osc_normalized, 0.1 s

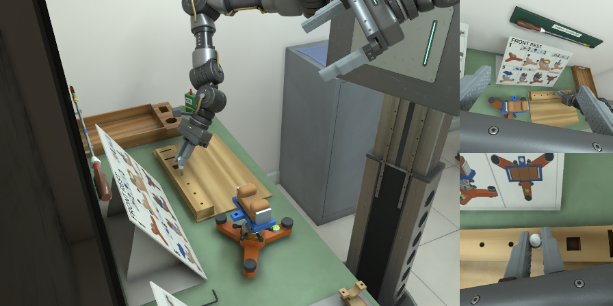R 422 -467 97, 59 -8 -80, -14 -99 0, 14. L 482 26 590, 51 -65 -56, -57 -75 34, 110. Base. Camera 1062 406 843, -58 -59 -56, -71 71 -2

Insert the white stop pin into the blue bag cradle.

[0.001, 0.005, 0.056, 0.000, 0.000, 0.000, 0.87, 0.000, 0.000, 0.000, 0.000, 0.000, 0.000, -1.00, 0.000, 0.000, 0.000]
